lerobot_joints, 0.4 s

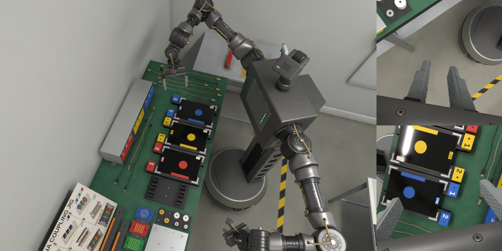R joints 125 52 -119 113 -62 28 -116, 478 -294 363, 0 34 -94, 100 0 0, 110. L joints 90 87 -102 109 -64 16 -142, 384 481 206, 11 -41 -91, -97 -25 0, 25. Torso joints 837. Base. Camera 673 605 1475, -16 -49 -86, -97 23 5
{"right_j1.pos": 124.6, "right_j2.pos": 52.2, "right_j3.pos": -119.4, "right_j4.pos": 112.9, "right_j5.pos": -62.3, "right_j6.pos": 28.3, "right_j7.pos": -115.7, "right_grip.pos": 100, "left_j1.pos": 90.0, "left_j2.pos": 86.6, "left_j3.pos": -101.8, "left_j4.pos": 108.6, "left_j5.pos": -63.5, "left_j6.pos": 16.2, "left_j7.pos": -141.9, "left_grip.pos": 23, "t1.pos": 836.8, "forward.pos": 0.0, "left.pos": 0.0, "turn_left.pos": 0.0}

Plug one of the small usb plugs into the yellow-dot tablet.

{"right_j1.pos": 124.7, "right_j2.pos": 52.4, "right_j3.pos": -119.4, "right_j4.pos": 113.0, "right_j5.pos": -62.4, "right_j6.pos": 28.4, "right_j7.pos": -115.8, "right_grip.pos": 100, "left_j1.pos": 90.0, "left_j2.pos": 86.4, "left_j3.pos": -101.7, "left_j4.pos": 108.6, "left_j5.pos": -63.6, "left_j6.pos": 16.2, "left_j7.pos": -141.8, "left_grip.pos": 23, "t1.pos": 836.8, "forward.pos": 23.8, "left.pos": -2.7, "turn_left.pos": -13.7}
